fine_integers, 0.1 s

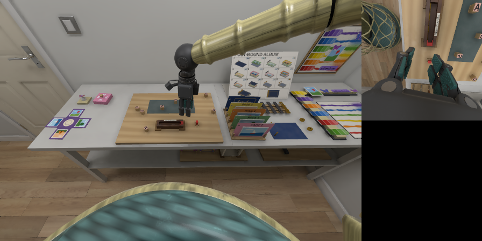R 575 111 178, 0 -1 -100, 100 3 0, 44. Camera 127 19 602, 65 17 -74, 25 -97 0
57507,11064,17838,21818,22480,-191,4423

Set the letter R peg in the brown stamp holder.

56501,16156,16421,19127,24797,-174,4425
